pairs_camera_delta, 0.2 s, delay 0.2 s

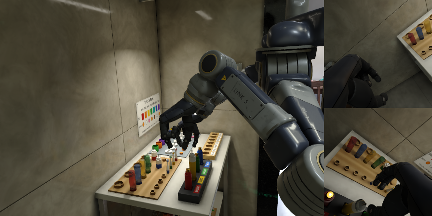R 105 146 938, 6 97 23, -90 -5 43, 38, tips 14 20 124, 24 73 125, 5 74 126, -10 41 60, -21 40 56. L 41 100 633, 6 97 23, 93 3 -37, 14, tips 15 -27 124, 15 -67 126, 6 -44 74, -10 -40 66, -21 -39 60. Base. Camera 545, -6 -97 -23

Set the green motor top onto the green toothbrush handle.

R: position x=-72 y=-4 z=+69 rotation rx=-1.8 ry=-25.4 rz=-6.4 grip=+1 thumb thumb_x=+1 thumb_y=+0 thumb_z=+0 index index_x=+0 index_y=+1 index_z=+0 middle middle_x=+1 middle_y=+0 middle_z=-1 ring ring_x=+0 ring_y=+0 ring_z=+5 little little_x=+0 little_y=+0 little_z=+3 | L: position x=+0 y=+0 z=+1 rotation rx=-0.1 ry=+0.0 rz=+0.0 thumb thumb_x=+0 thumb_y=+1 thumb_z=+0 index index_x=+0 index_y=+0 index_z=+0 middle middle_x=+0 middle_y=+0 middle_z=+0 ring ring_x=+0 ring_y=+0 ring_z=+0 little little_x=+0 little_y=+0 little_z=+0 | base forward=+0 left=+0 turn_left=+0.0
